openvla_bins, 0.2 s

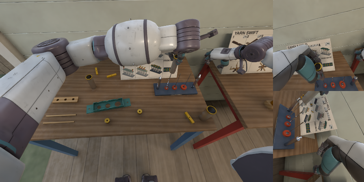R 483 -170 751, 31 22 92, -75 -54 38, 45, tips 21 25 153, 30 90 155, 6 91 154. L 205 -165 624, 30 46 84, 31 78 -54, 20, tips 21 -36 153, 34 -76 154, 9 -77 155. Base. Head -3 55. Camera 694, 0 -57 -82

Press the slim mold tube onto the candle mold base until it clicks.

128 128 128 128 128 128 96 128 128 128 128 128 128 128 128 128 128 133 135 128 128 128 11 128 128 128 128 128 128 128 128 128 128 128 128 128 128
